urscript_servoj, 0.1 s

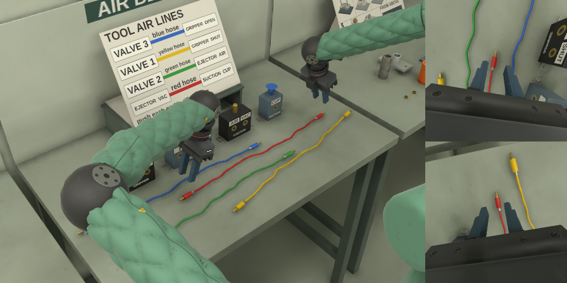R joints -26 133 2 100 109 -65 114, 707 -659 91, -3 -30 -95, -100 8 1, 31. L joints 113 10 -111 90 -74 90 -23, 767 -94 87, 3 30 -95, 99 -11 0, 31. Torso joints 531. Base. Camera 14 598 1038, 53 -56 -63, -73 -68 -1
servoj([-0.4515, 2.3223, 0.0287, 1.7446, 1.9035, -1.1287, 1.9888]) # right
rq_move(183) # right
servoj([1.9695, 0.1696, -1.9457, 1.5681, -1.2891, 1.5717, -0.4007]) # left
rq_move(184) # left
set_torso([0.531])
set_base([0.000, 0.000, 0.0000])

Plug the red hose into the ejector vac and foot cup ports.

servoj([-0.4762, 2.3208, 0.0231, 1.7498, 1.8825, -1.1032, 2.0304]) # right
servoj([1.9548, 0.1675, -1.9561, 1.5747, -1.3043, 1.5574, -0.3792]) # left
set_base([0.000, 0.000, -0.0001])
